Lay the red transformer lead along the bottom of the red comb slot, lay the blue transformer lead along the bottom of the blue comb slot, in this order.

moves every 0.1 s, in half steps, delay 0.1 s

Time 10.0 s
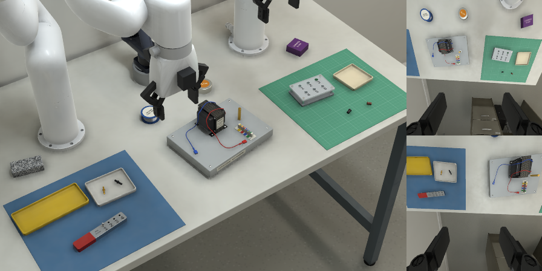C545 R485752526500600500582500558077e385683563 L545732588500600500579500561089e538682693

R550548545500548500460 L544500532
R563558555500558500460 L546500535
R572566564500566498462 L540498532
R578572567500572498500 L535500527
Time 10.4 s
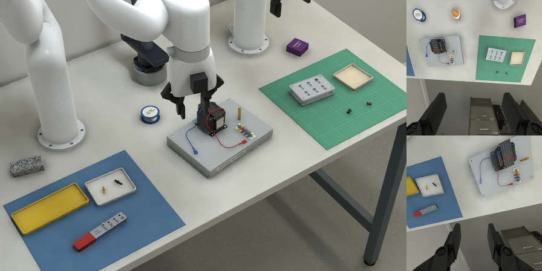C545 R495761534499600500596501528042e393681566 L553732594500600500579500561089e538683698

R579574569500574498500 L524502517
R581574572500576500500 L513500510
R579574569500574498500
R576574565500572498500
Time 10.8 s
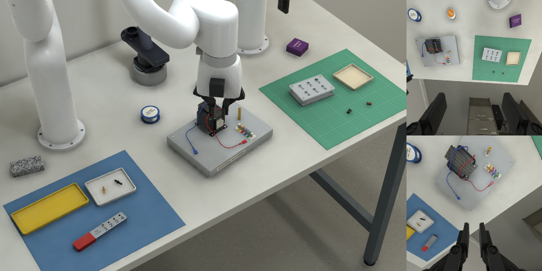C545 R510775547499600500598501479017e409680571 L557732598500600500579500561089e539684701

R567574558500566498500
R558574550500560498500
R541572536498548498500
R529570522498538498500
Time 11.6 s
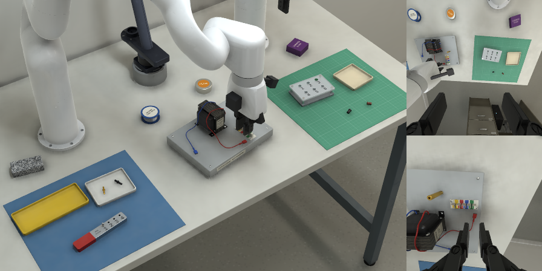C545 R525800560499600500569500428017e435687580 L557732598500600500579500561089e539684701

R500516500
hold
hold
hold
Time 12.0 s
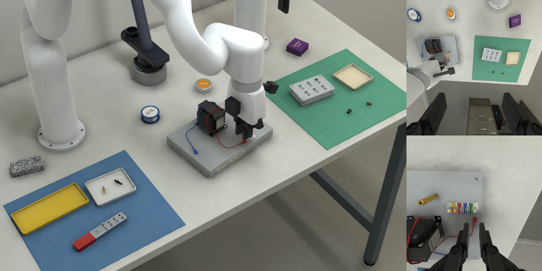C545 R525803560500600500567500426017e437688581 L557732598500600500579500561089e539684701

hold
R500500500
R502508498
R502518498
R500530498
R500532500500502500500
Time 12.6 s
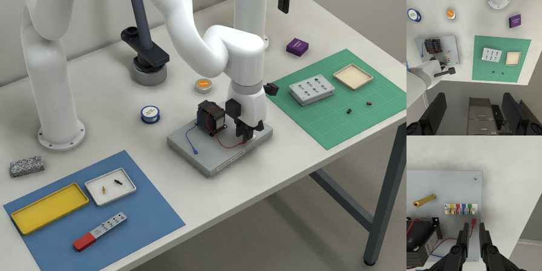C545 R525806560500600500567500426017e438688581 L557732598500600500579500561089e539684701

R500530500
R500520500
hold
hold
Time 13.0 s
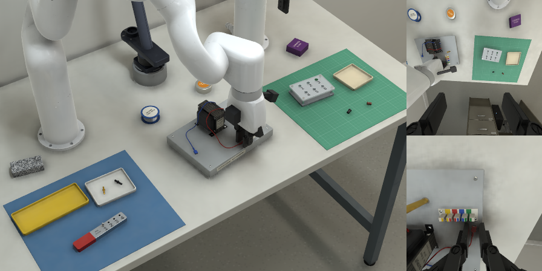C545 R525810560500600500567500425017e441690581 L557732598500600500579500561089e539684701

R500502500
R500502500500500500491
R500502500500500500491
R500502500500500500491
R500502500500500500485
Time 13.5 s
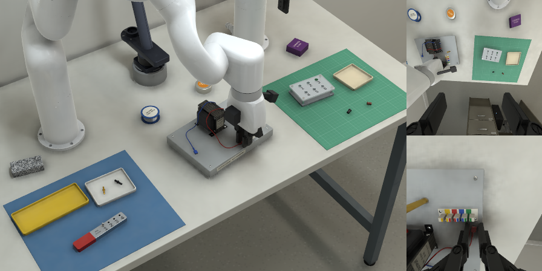C545 R525810560500600500567500425011e441690581 L557732598500600500579500561089e539684701

hold
hold
hold
hold
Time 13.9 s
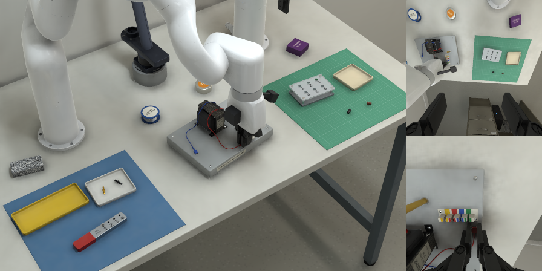C545 R525810560500600500567500425008e441690581 L557732598500600500579500561089e539684701

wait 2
R500496500
R500490500
R502482500
R503476505
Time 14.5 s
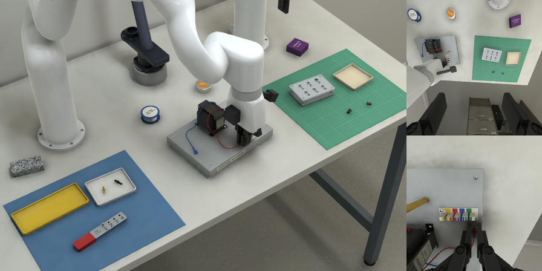C545 R525809560500600500566500425008e440690581 L557732598500600500579500561089e539684701

R504478515
R509482525
R513490538
R516496547
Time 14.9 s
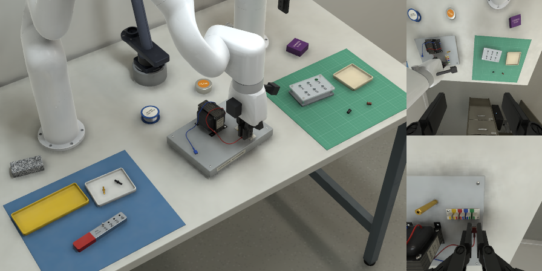C545 R526806563500600500566500425008e438689581 L557732598500600500579500561089e539684701

R516500549
R514500544
R511500536
R509500525
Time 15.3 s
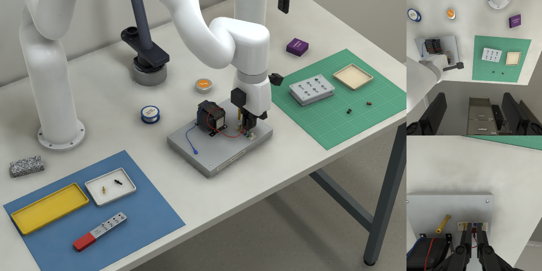C545 R529805571500600500566500425008e439690583 L557732598500600500579500561089e539684701

R504500513
hold
hold
hold
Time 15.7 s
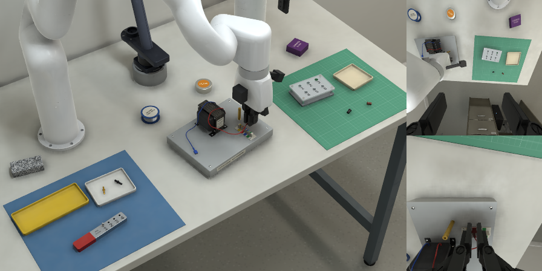C545 R530805574500600500567500425008e440690584 L557732598500600500579500561089e539684701

hold
R498504502
R497508504
R497512504
R498512502
R500512498
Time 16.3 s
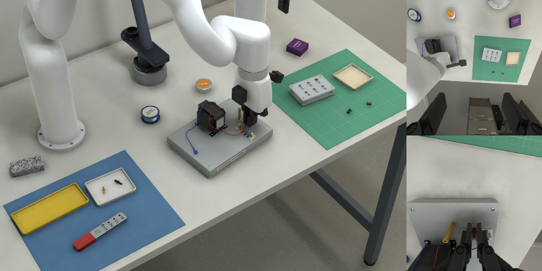C545 R530807575500600500567500425008e440690584 L557732598500600500579500561089e539684701

R503512496
R503512496
R502512500
R503508505
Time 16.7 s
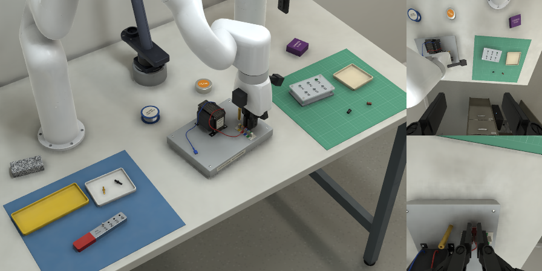C545 R530809574500600500567500425008e441691585 L557732598500600500579500561089e539684701

R507506511
R511502512
R507502511
hold
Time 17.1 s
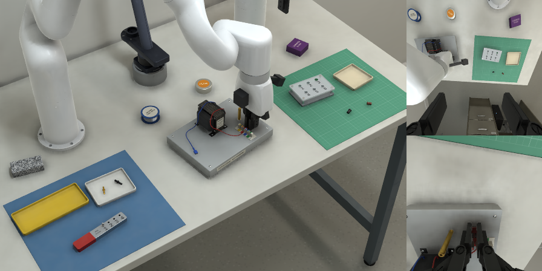C545 R531810576500600500566500425008e443692585 L557732598500600500579500561089e539684701

hold
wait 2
R500500500500500500510
R500500500500500500508
hold
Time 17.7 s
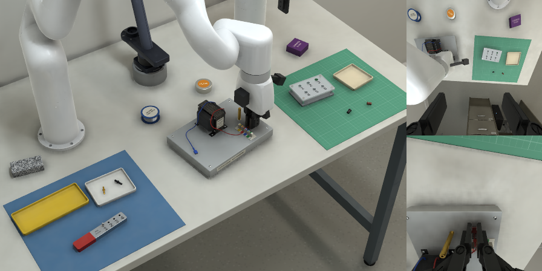C545 R531810576500600500567500425008e443692585 L557732598500600500579500561089e539684701

hold
hold
hold
hold
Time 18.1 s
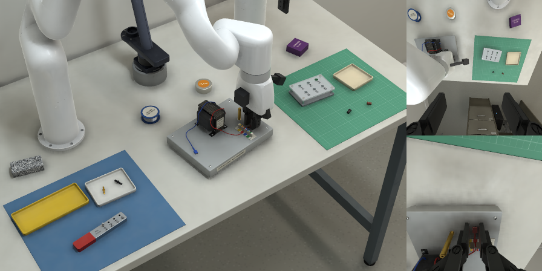C545 R531810576500600500567500425016e443692586 L557732598500600500579500561089e539684701

hold
hold
hold
R502496500
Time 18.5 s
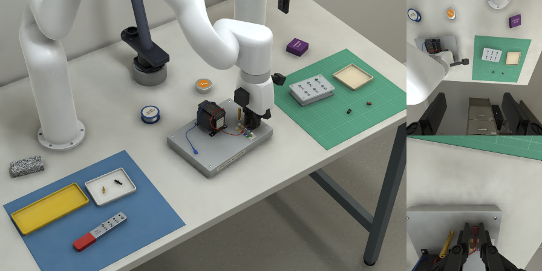C545 R531810576500600500567500425016e443692585 L557732598500600500579500561089e539684701

R502488500
R500478500500502500500
R495470495500508500500
R482472483500524500500
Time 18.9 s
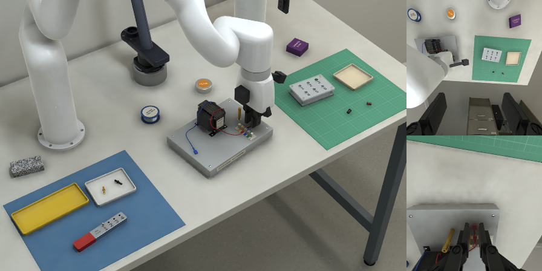C545 R531808576500600500566500425016e442691585 L557732598500600500579500561089e539684701

R470476468500542500500
R454482451500560500500e463480493
R445488442500572500500
R438492439500580500500
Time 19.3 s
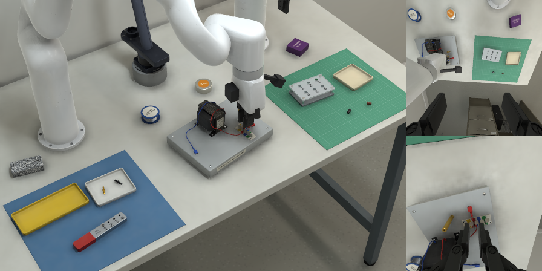C545 R525803570500600500541500409016e436688584 L557732598500600500579500561089e539684701

R436492435500582500500
R439492441500582500500
R442496450500582502500
R445500462502582502500
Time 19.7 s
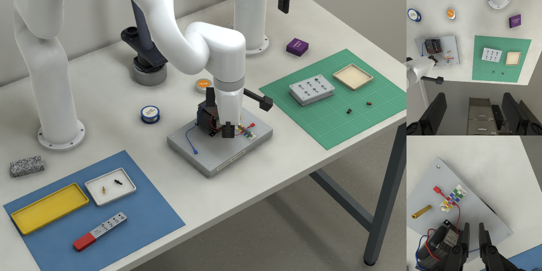C545 R513802558501600500488500401016e428684580 L557732598500600500579500561089e539684701

R448504471502582502500
R451506477500582500500
R452506479498582500500
R454506482500578500500
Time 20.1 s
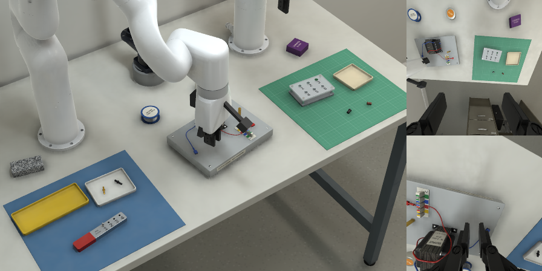C545 R503802553500600500439500421016e420682575 L557732598500600500579500561089e539684701

R456506482500574500500
R465506487500560500500
R477504493500540500500
R488502496500520502500
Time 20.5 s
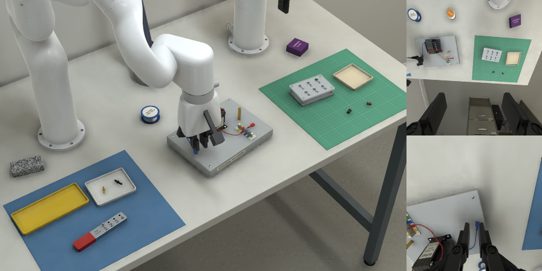C545 R496803550500600500410500455016e414681571 L557732598500600500579500561089e539684701

hold
R500500500
R500498500500500500500
R500500500
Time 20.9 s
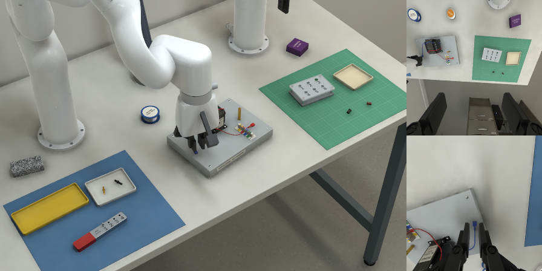C545 R495804549500600500408500461016e413680571 L557732598500600500579500561089e539684701

R500500500
hold
hold
R500508500
R500518500
